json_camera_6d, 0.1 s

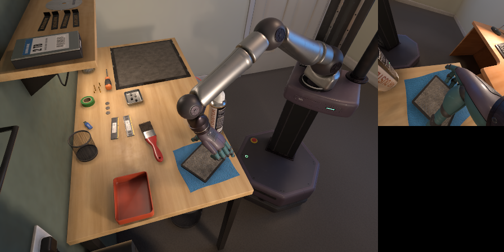R 80 83 874, -13 49 86, 89 45 -12, 96, tips 14 -24 118, 24 133 108, 5 88 116, -12 77 109, -23 65 96. Camera 1520, 0 -68 -73
{"arm": {"position": [0.080, 0.083, 0.874], "rotation": [0.442, -0.747, 0.497, 0.887, 0.446, -0.118], "gripper": 0.096, "thumb": [0.014, -0.024, 0.118], "index": [0.024, 0.133, 0.108], "middle": [0.005, 0.088, 0.116], "ring": [-0.012, 0.077, 0.109], "little": [-0.023, 0.065, 0.096]}}

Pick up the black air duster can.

{"arm": {"position": [0.091, 0.070, 0.874], "rotation": [0.327, -0.836, 0.440, 0.916, 0.394, 0.068], "gripper": 0.096, "thumb": [0.014, -0.025, 0.118], "index": [0.025, 0.133, 0.108], "middle": [0.005, 0.093, 0.119], "ring": [-0.012, 0.081, 0.112], "little": [-0.023, 0.068, 0.098]}}
